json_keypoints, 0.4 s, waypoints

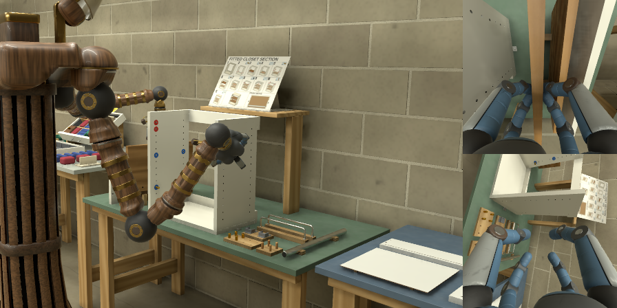R 574 -313 404, 63 70 -35, 71 -31 63, 59, tips 0 -39 179, 39 0 179, 0 39 178, -40 0 179. L 682 578 292, 1 0 -100, -86 50 -1, 19, tips 0 18 176, 19 -8 177, 7 -21 178, -14 4 174. Base. Camera -459 -1976 726, 52 84 -16, 85 -52 2
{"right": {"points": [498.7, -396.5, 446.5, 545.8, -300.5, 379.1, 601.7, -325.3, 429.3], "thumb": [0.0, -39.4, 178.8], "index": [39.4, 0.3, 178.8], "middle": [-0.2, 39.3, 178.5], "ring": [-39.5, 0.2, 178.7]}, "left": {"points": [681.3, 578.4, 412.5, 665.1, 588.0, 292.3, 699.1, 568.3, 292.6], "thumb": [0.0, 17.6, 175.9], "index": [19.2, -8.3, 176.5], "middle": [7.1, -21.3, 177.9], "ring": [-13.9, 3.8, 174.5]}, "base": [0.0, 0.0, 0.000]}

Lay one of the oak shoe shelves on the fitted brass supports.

{"right": {"points": [556.0, -336.5, 514.3, 623.0, -282.0, 421.9, 670.4, -291.0, 485.4], "thumb": [0.0, -40.0, 178.2], "index": [39.6, 0.3, 178.8], "middle": [-0.2, 39.6, 178.4], "ring": [-39.8, 0.2, 178.7]}, "left": {"points": [624.6, 587.9, 485.7, 619.8, 583.8, 365.3, 641.4, 572.1, 367.3], "thumb": [0.0, -1.7, 162.7], "index": [-9.8, 7.7, 156.8], "middle": [-0.3, -7.6, 170.5], "ring": [8.0, -6.0, 159.2]}, "base": [-0.1, 0.1, 0.000]}
